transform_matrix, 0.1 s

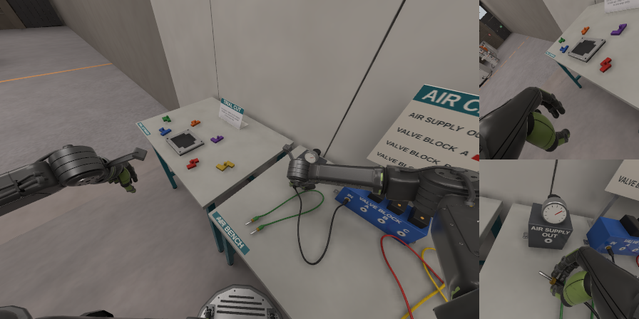R 540 -213 61, 24 21 -95, 36 -93 -12, 8, tips 14 34 124, 24 57 125, 5 57 125, -10 43 56, -22 42 51. L 399 372 205, 0 0 -100, -86 -51 0, 28, tips 15 -26 124, 23 -68 125, 6 -68 126, -10 -41 66, -21 -39 59. Base. Camera 105 6 629, 71 4 -70, 5 -100 0
right matrix: 0.903 0.358 0.237 0.540 0.311 -0.926 0.214 -0.213 0.296 -0.120 -0.948 0.061; gripper: 0.008; thumb: 0.014 0.034 0.124; index: 0.024 0.057 0.125; middle: 0.005 0.057 0.125; ring: -0.010 0.043 0.056; little: -0.022 0.042 0.051
left matrix: 0.506 -0.862 -0.003 0.399 -0.862 -0.506 0.002 0.372 -0.003 0.002 -1.000 0.205; gripper: 0.028; thumb: 0.015 -0.026 0.124; index: 0.023 -0.068 0.125; middle: 0.006 -0.068 0.126; ring: -0.010 -0.041 0.066; little: -0.021 -0.039 0.059
base: 0.000 0.000 0.000

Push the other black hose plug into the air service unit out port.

right matrix: 0.937 0.218 0.274 0.537 0.161 -0.963 0.217 -0.208 0.311 -0.159 -0.937 0.062; gripper: 0.000; thumb: 0.019 0.060 0.113; index: 0.021 0.044 0.120; middle: 0.005 0.044 0.118; ring: -0.010 0.044 0.055; little: -0.021 0.041 0.052
left matrix: 0.506 -0.862 -0.002 0.399 -0.862 -0.506 0.002 0.372 -0.003 0.001 -1.000 0.205; thumb: 0.015 -0.025 0.124; middle: 0.006 -0.069 0.125; ring: -0.010 -0.040 0.065; little: -0.021 -0.039 0.060
